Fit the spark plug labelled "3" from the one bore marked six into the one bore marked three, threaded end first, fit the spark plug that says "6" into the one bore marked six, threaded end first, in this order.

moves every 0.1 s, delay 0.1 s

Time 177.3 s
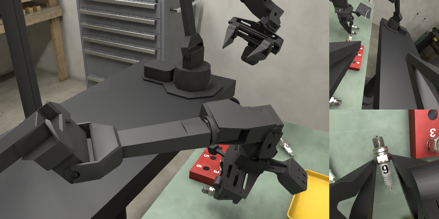C529 R532620377481596520540488591022 L545574447440528425420476555066

R500442515498492470500
R500447517498492469500
R499451518499493469500
R499455520499493469500
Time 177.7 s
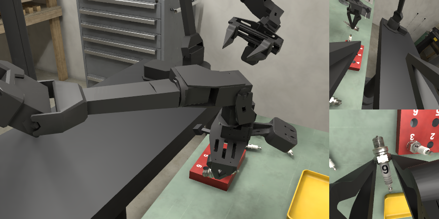C529 R532610381506599515529484594022 L545574447440528425420476555066

R498459521499493470500
R498463522499493470500
R497466523499492470500
R497468523499492470500
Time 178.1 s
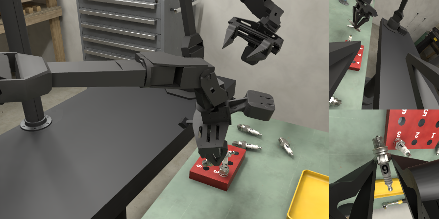C529 R532605387531594513518481597022 L545574447440528425420476555066

R496470524499492470500
R496472524500492470500
R495473524500491471500
R494477524500490471500
